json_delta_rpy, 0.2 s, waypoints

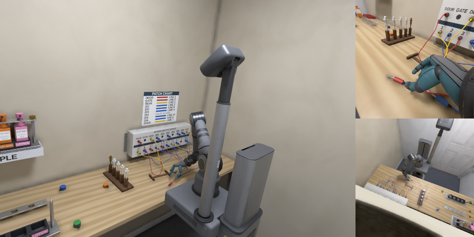R 361 -53 49, -19 55 -82, 95 32 0, 15, tips 13 20 104, 13 59 105, 5 37 62. Base. Camera -483 806 777, 69 -68 -26, -68 -73 11

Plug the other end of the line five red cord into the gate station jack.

{"arm": {"position": {"x": -6.3, "y": 19.2, "z": -16.2}, "thumb": {"thumb_x": -0.4, "thumb_y": -0.5, "thumb_z": 0.1}, "index": {"index_x": -0.4, "index_y": -0.5, "index_z": 0.2}, "middle": {"middle_x": -0.3, "middle_y": 0.1, "middle_z": -0.4}}, "base": {"forward": 0.0, "left": 0.1, "turn_left": 0.0}}
